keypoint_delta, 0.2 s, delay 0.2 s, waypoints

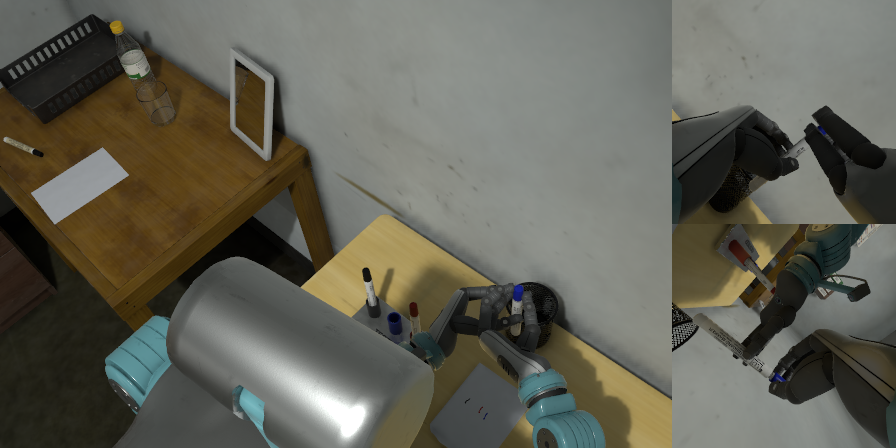R 138 870 516, 36 -6 93, -93 -1 36, 9, tips 15 34 125, 22 58 125, 4 58 125. L 139 927 526, 99 -6 -10, -10 7 -99, 11, tips 15 -33 124, 21 -59 125, 4 -59 125. Base. Camera 1836, -12 78 62, 99 16 0

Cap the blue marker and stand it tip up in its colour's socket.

R500503500492500504509500498t502516495i499489496m500494497 L500499500500502510498503489t500486496i500506498m500505498 B500500500
